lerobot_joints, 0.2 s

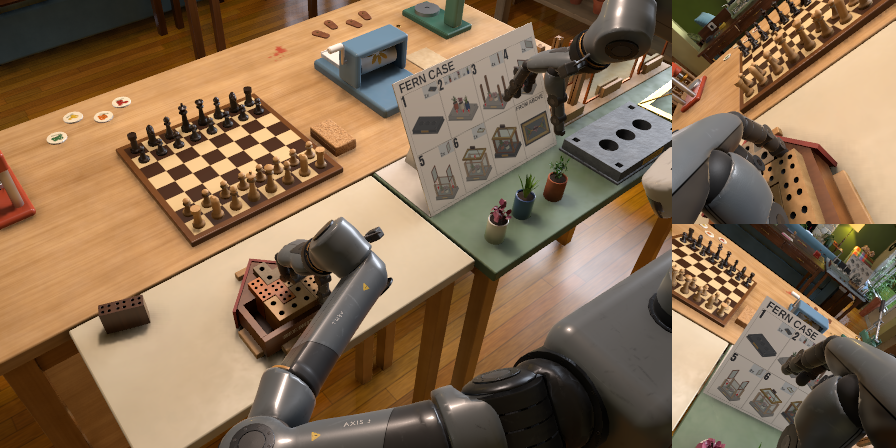R joints 84 91 -42 114 -89 93 -130, 462 -198 1138, 1 0 -100, 100 -8 1, 96, tips 17 -13 122, 29 106 123, 6 107 125, -18 107 121. L joints 41 74 -49 129 41 -78 77, 552 222 865, 0 1 -100, -98 -19 0, 51, tips 17 -1 124, 28 -91 125, 6 -45 63, -14 -43 56. Torso joints 545. Base. Camera -105 571 1761, 60 -38 -71, -55 -84 -1
{"right_j1.pos": 84.1, "right_j2.pos": 91.3, "right_j3.pos": -41.6, "right_j4.pos": 114.4, "right_j5.pos": -89.0, "right_j6.pos": 93.3, "right_j7.pos": -129.8, "right_grip.pos": 100, "right_thumb_x.pos": 16.9, "right_thumb_y.pos": -12.7, "right_thumb_z.pos": 121.9, "right_index_x.pos": 29.1, "right_index_y.pos": 106.0, "right_index_z.pos": 123.5, "right_middle_x.pos": 5.6, "right_middle_y.pos": 107.0, "right_middle_z.pos": 124.6, "right_ring_x.pos": -18.0, "right_ring_y.pos": 106.8, "right_ring_z.pos": 121.1, "left_j1.pos": 40.6, "left_j2.pos": 74.4, "left_j3.pos": -49.3, "left_j4.pos": 129.2, "left_j5.pos": 40.8, "left_j6.pos": -77.7, "left_j7.pos": 76.9, "left_grip.pos": 53, "left_thumb_x.pos": 16.5, "left_thumb_y.pos": -1.0, "left_thumb_z.pos": 124.1, "left_index_x.pos": 27.6, "left_index_y.pos": -91.5, "left_index_z.pos": 125.4, "left_middle_x.pos": 5.6, "left_middle_y.pos": -44.7, "left_middle_z.pos": 63.5, "left_ring_x.pos": -13.5, "left_ring_y.pos": -42.7, "left_ring_z.pos": 56.4, "t1.pos": 544.8, "forward.pos": 0.0, "left.pos": 0.0, "turn_left.pos": 0.0}

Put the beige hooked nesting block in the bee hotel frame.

{"right_j1.pos": 84.1, "right_j2.pos": 91.2, "right_j3.pos": -41.6, "right_j4.pos": 114.3, "right_j5.pos": -89.0, "right_j6.pos": 93.3, "right_j7.pos": -129.7, "right_grip.pos": 100, "right_thumb_x.pos": 16.8, "right_thumb_y.pos": -12.7, "right_thumb_z.pos": 121.9, "right_index_x.pos": 29.1, "right_index_y.pos": 105.9, "right_index_z.pos": 123.5, "right_middle_x.pos": 5.6, "right_middle_y.pos": 107.0, "right_middle_z.pos": 124.6, "right_ring_x.pos": -18.0, "right_ring_y.pos": 106.8, "right_ring_z.pos": 121.1, "left_j1.pos": 40.5, "left_j2.pos": 74.4, "left_j3.pos": -49.4, "left_j4.pos": 129.2, "left_j5.pos": 40.8, "left_j6.pos": -77.6, "left_j7.pos": 76.9, "left_grip.pos": 51, "left_thumb_x.pos": 16.5, "left_thumb_y.pos": -1.0, "left_thumb_z.pos": 124.1, "left_index_x.pos": 27.7, "left_index_y.pos": -92.2, "left_index_z.pos": 125.9, "left_middle_x.pos": 5.6, "left_middle_y.pos": -44.9, "left_middle_z.pos": 64.0, "left_ring_x.pos": -13.4, "left_ring_y.pos": -42.7, "left_ring_z.pos": 56.4, "t1.pos": 544.7, "forward.pos": 0.0, "left.pos": 0.0, "turn_left.pos": 0.0}
